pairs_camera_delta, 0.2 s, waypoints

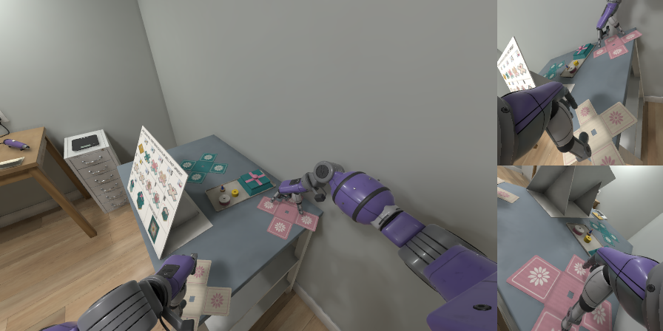R 144 155 696, -1 80 60, -88 -29 37, 72, tips 15 -12 123, 15 106 124, 6 43 75, -10 40 66. L -144 295 434, 0 80 61, -8 60 -79, 33, tips 15 -14 110, 15 -80 110, 6 -44 75, -10 -41 66. Base. Camera 575, 0 -80 -60

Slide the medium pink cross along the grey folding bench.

R: position x=-1 y=+17 z=+12 rotation rx=-0.1 ry=+0.0 rz=+0.0 grip=-1 thumb thumb_x=+0 thumb_y=+0 thumb_z=+0 index index_x=+0 index_y=+0 index_z=+0 middle middle_x=+0 middle_y=+0 middle_z=+0 ring ring_x=+0 ring_y=+0 ring_z=+1 | L: position x=+0 y=+0 z=+0 grip=+1 thumb thumb_x=+0 thumb_y=+0 thumb_z=+0 index index_x=+0 index_y=+0 index_z=+1 middle middle_x=+0 middle_y=+1 middle_z=-1 ring ring_x=+0 ring_y=+0 ring_z=+1
